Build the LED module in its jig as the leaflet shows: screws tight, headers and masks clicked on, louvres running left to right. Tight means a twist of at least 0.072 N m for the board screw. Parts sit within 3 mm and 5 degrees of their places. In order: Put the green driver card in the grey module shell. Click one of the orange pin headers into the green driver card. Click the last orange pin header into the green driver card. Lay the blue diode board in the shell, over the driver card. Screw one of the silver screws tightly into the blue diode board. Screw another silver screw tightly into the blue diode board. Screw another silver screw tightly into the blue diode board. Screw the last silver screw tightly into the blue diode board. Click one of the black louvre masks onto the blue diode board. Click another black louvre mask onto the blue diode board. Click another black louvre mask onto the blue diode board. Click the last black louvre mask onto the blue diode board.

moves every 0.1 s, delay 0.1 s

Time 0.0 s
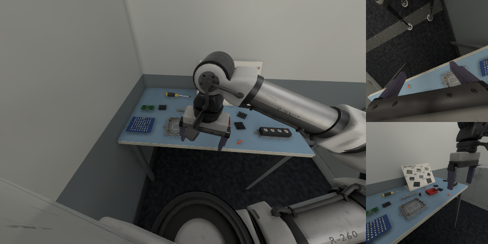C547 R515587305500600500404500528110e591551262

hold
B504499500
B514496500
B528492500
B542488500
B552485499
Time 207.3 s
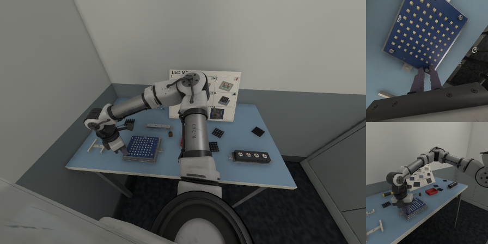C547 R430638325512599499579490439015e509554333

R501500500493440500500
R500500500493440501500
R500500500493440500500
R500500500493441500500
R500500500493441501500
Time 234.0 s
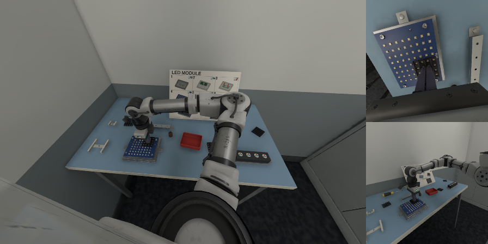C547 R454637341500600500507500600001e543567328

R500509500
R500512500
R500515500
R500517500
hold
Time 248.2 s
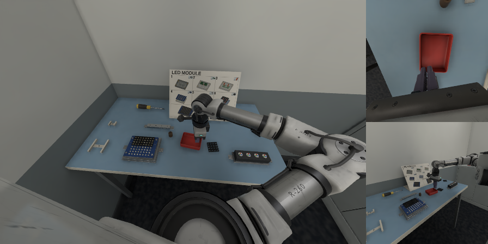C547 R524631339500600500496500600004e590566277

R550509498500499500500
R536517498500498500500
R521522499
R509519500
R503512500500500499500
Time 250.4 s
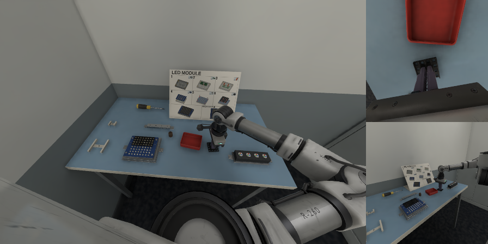C547 R540644338500600500494500600001e594573267

hold
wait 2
R500496500
R499491500
R497482500500501500500
R493476499
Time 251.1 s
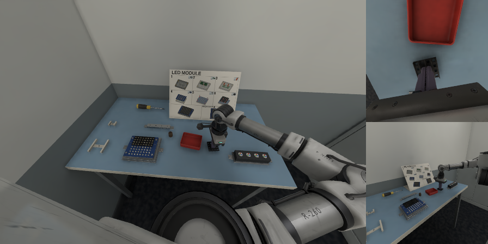C547 R540640338500600500494500600001e594570267

R483474498500501500500
R471476497500501500500
R457484496500502500500e492492525
R447493494500503500500e488497535
R441498494500503500500
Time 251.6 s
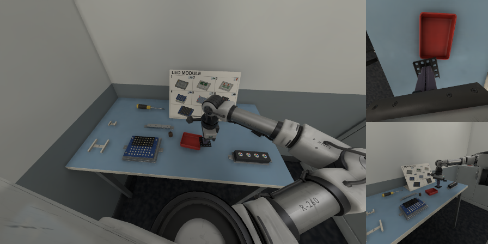C547 R522630336500600500497500600001e590565278

R438499494500502500500
R437500493500502501500
R438500492500503501500
R438500493500503500500
R438500493500502500500
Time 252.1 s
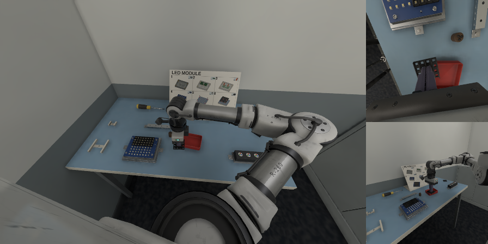C547 R488630332501600500502500600001e574562304

R439500493500502501500
R441500493500503501500
R447501494
R456502495500502500500
R467504496
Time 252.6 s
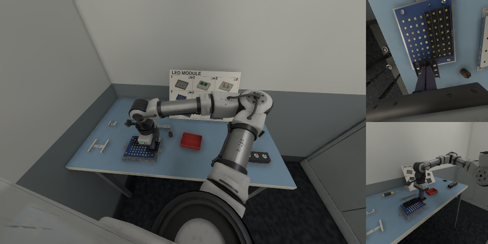C547 R459631328501600500506500600001e549561324

R476505497
R487507499
R496508500
R500506500
R500502500500500501500
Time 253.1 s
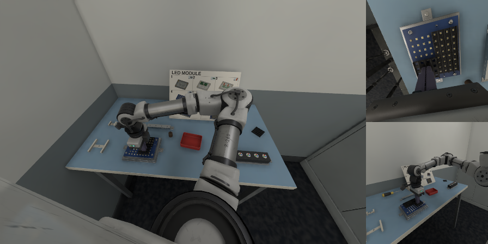C547 R453634327500600500507500600001e542563327

R500500500
hold
hold
R501501499
R502502499
R501503499
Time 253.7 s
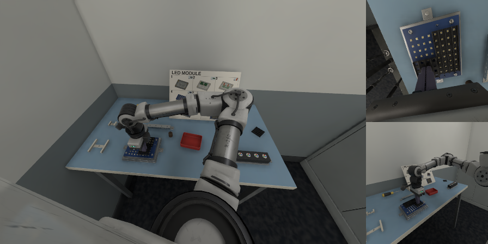C547 R453635327500600500507500600001e543563327

R500505500
R500505501
R501504501
R500503501
R500503500
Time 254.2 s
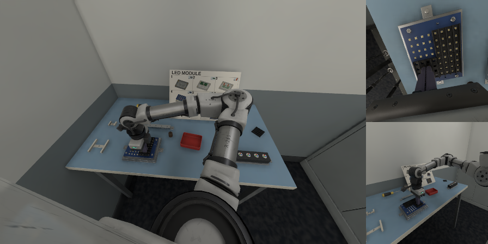C547 R453637327500600500507500600001e543564327

R500503500
R500503500
R500500500
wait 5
R500503500
R500507500
R500509500
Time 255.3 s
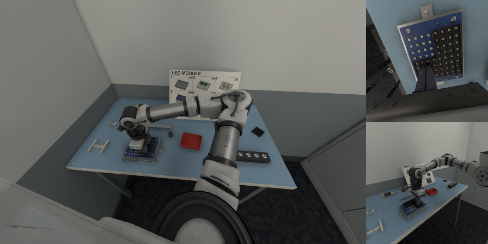C547 R453638328500600500507500600001e542565328

R500512500
R500515500
R500516500
R501517500
R501516500
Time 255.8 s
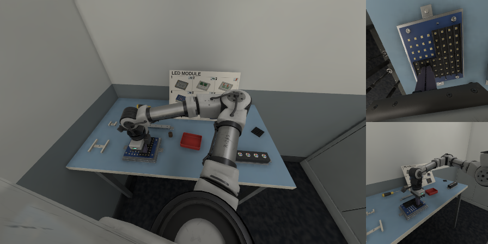C547 R453638328499600501507499600001e542565328

R501511500
R500506500
R500502500
R500499500
hold
hold
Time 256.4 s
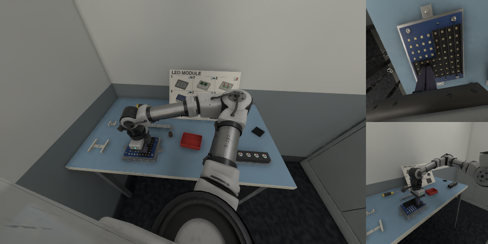C547 R453637327500600500507500600001e543564327

R500499500500500499510
R500499500500500499506
hold
hold
hold
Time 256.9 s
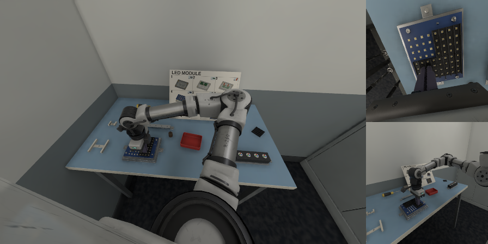C547 R453637327500600500507500600003e542564328

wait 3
R500494500500501500500
R502488500
R510487502500502500500
R521490505500503500500
R536493508500505501500
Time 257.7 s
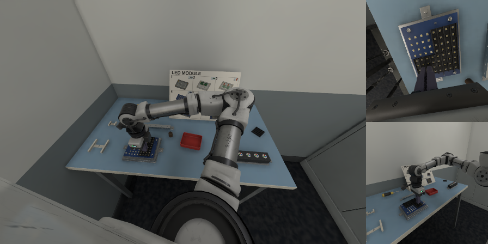C547 R456633328501600500509500600003e547561325

R548496511500506500500
R555498513500507500500
R558500513500508500500
R560501513500509500500
R561500514500509499500
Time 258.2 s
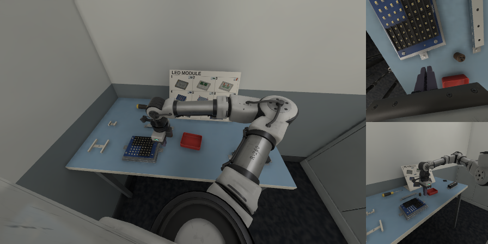C547 R483631334500600500522500598003e571561306

R561500514500509499500
R560500513500508499500
R560500513500508500500
R560500513500509500500e521507463
R560500513500509499500e517507467
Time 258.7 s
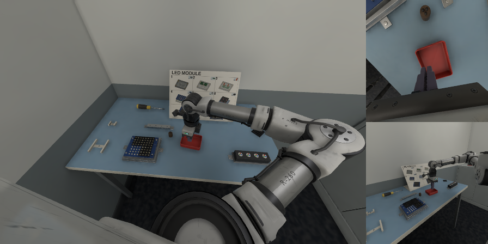C547 R516631342500600500537500593003e587562284

R560501514500508499500e514503469
R560501514500508499500
R560500513500509500500
R560500513500509500500
R560500513500509499500
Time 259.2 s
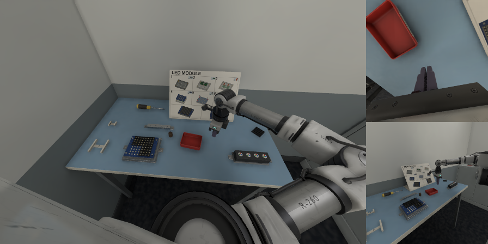C547 R548631350500600500552500585003e592564271

R560500513500509499500
R559500513500508499500
R559500513501508500500
R559500513501509500500
R560501513500509499500
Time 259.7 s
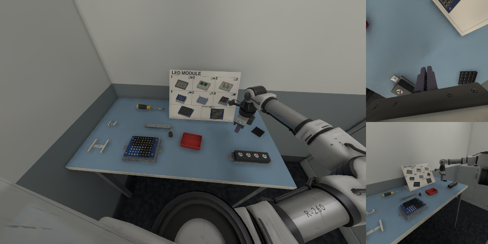C547 R580631358500600500565500576003e593566269

R558502513500508499500
R551505512500507499500
R543509510500507499500
R530516508500505499500
R518521505500503499500
